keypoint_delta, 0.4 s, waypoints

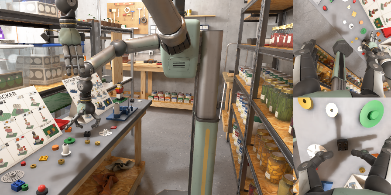R -313 457 1092, -1 100 1, -100 -1 -8, 42, tips 0 -30 129, 23 102 130, 0 29 130, -23 102 129. L -282 105 832, 0 100 1, -47 0 88, 126, tips 0 76 145, 23 -74 147, 0 -74 147, -23 -74 147. Base. Camera 502, 0 25 97, 100 -1 0

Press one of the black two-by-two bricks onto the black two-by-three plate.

R498516501505500501496500500t500500500i500500500m500500500r500500500 L500500500 B500500500
